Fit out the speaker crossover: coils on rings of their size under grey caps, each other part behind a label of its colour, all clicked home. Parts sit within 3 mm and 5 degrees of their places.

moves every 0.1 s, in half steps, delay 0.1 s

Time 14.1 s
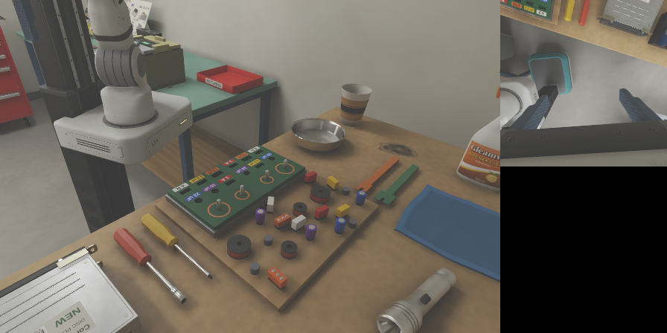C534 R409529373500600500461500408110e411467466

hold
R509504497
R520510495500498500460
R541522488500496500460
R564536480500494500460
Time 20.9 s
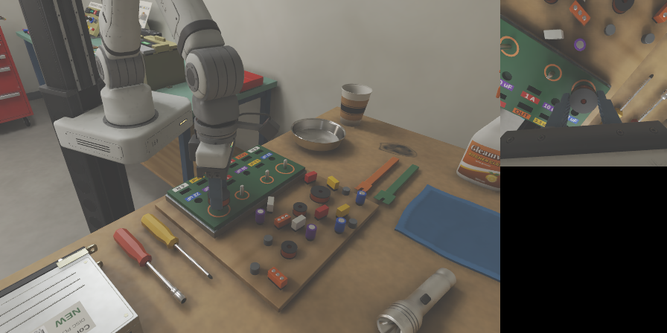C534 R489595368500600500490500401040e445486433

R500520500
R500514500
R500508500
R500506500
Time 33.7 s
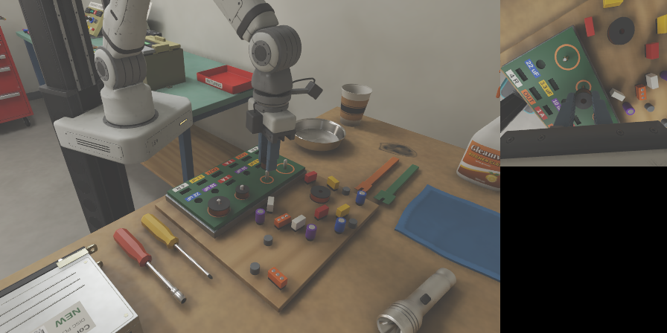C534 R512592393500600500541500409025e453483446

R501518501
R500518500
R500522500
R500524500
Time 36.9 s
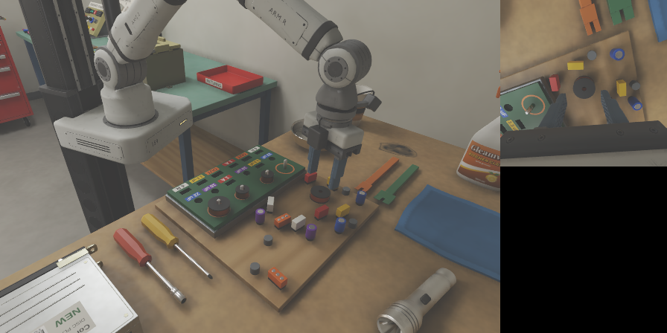C534 R541596386499600500551500414053e472501438

hold
hold
hold
hold
R500518500
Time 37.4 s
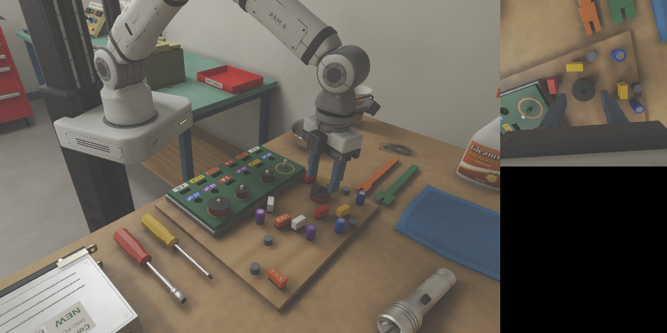C534 R541597386500600500551500414053e472501438

R500536500
R500540500
R500530500
R499518501
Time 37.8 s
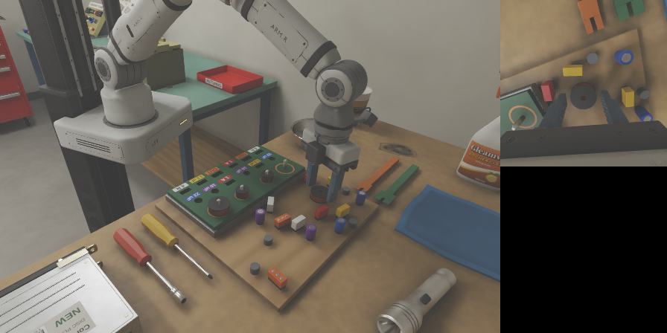C534 R541604386500600500551500414053e474503436

R499510501
hold
hold
R500498500500498500460
R500498500500498500460
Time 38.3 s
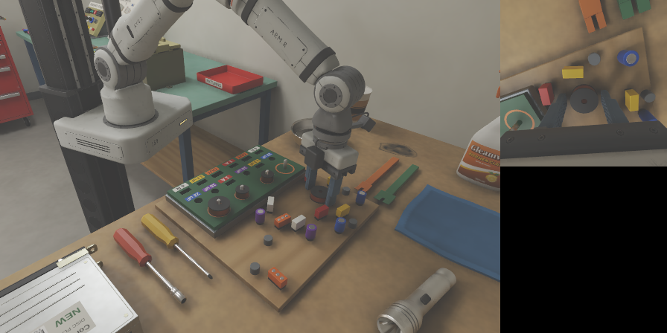C534 R541606386500600500552500414053e474504436

R500500500500500500460
R500500500500500500460
R500500500500500500490
R499500499500500500490
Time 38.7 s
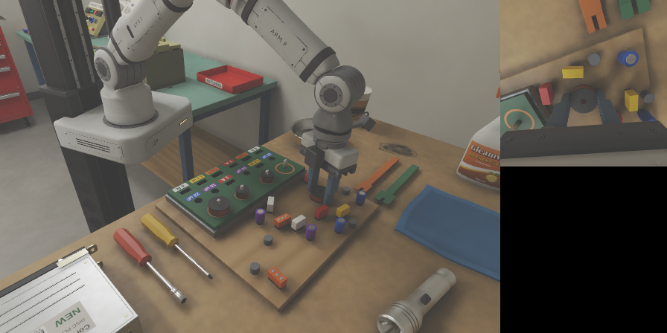C534 R541606386500600500552500415040e474504436

R499498499500500500490
R500486500
R497468503
R487444512
R476428524
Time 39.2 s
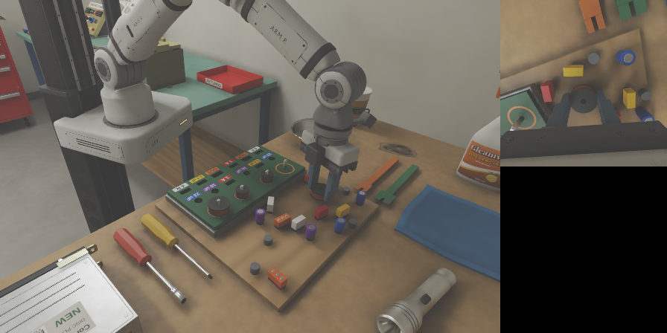C534 R540602386500600500552500415040e472500438

R458438543
R444462560
R439482564
R445494556
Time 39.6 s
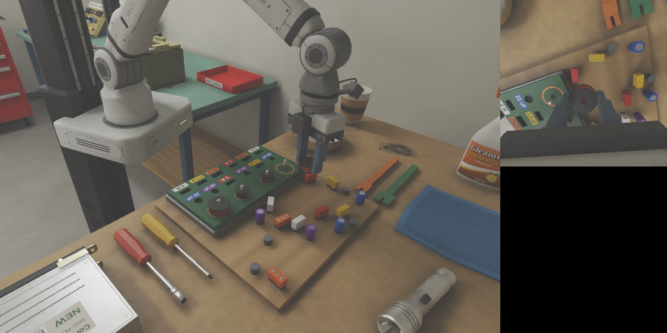C534 R531591396500600500552500415040e462488447

R461502540
R477506525
hold
R497502503
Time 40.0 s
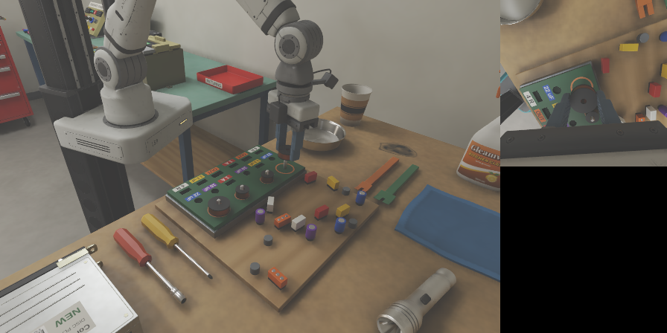C534 R523591404500600500552500415040e458484450

hold
hold
R501504499
R501512499
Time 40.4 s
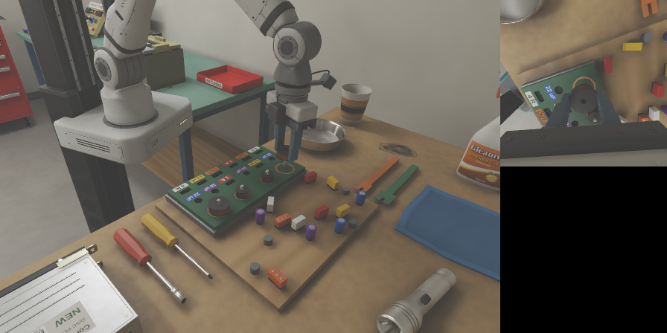C534 R523591404500600500552500415040e458484450

R501518499
R500518500
R500520500
R500522500
